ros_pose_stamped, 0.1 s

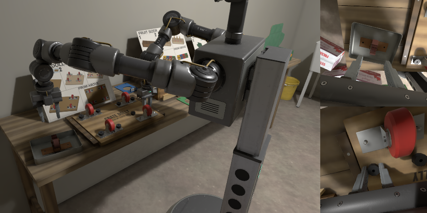R 490 -68 39, 0 0 -100, 31 95 0, 26. L 642 441 173, 0 0 -100, -47 -88 0, 52. Base. Camera -216 1004 751, 44 -76 -48, -85 -52 4
right_pose: {position: {x: 0.4896, y: -0.0680, z: 0.0389}, orientation: {x: 0.156, y: 0.988, z: 0.000, w: 0.000}}
right_gripper: {position: 0.0255}
left_pose: {position: {x: 0.6422, y: 0.4407, z: 0.1731}, orientation: {x: -0.971, y: 0.240, z: 0.001, w: 0.001}}
left_gripper: {position: 0.0515}
base: {forward: 0.0000, left: 0.0000, turn_left: 0.000}

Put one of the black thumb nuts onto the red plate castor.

right_pose: {position: {x: 0.4896, y: -0.0680, z: 0.0439}, orientation: {x: 0.156, y: 0.988, z: 0.000, w: 0.001}}
right_gripper: {position: 0.0195}
left_pose: {position: {x: 0.6421, y: 0.4406, z: 0.1732}, orientation: {x: -0.971, y: 0.240, z: 0.001, w: 0.001}}
base: {forward: -0.0001, left: 0.0000, turn_left: 0.000}
